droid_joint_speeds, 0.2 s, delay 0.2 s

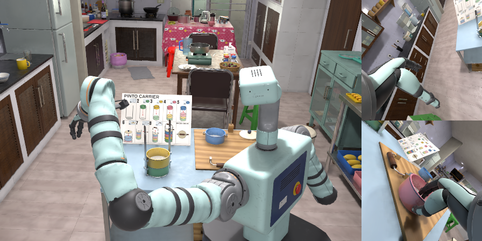R joints -24 20 42 113 79 -58 -16, 282 -540 53, 35 -5 -94, 93 -15 35, 26, tips 12 20 104, 20 58 105, 5 59 105. L joints -8 110 57 98 141 -112 59, 372 419 520, 1 0 -100, -100 0 -1, 81, tips 13 10 103, 18 -89 104, 3 -90 105. Torso joints 279. Base. Camera -370 864 988, 59 -68 -43, -74 -67 3

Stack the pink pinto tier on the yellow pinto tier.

[0.00, 0.00, 0.00, 0.00, 0.00, 0.00, 0.00, 0.72, 0.000, 0.014, 0.000, 0.000, -0.010, 0.000, 0.000, -0.007, 0.001, 0.00, 0.00, 0.00, 0.00, 0.00, 0.00, 0.00, 0.00, 0.000, 0.000, 0.000, 0.000, 0.000, 0.000, 0.000, 0.000, 0.000, 0.000, 0.000, 0.000, 0.00]
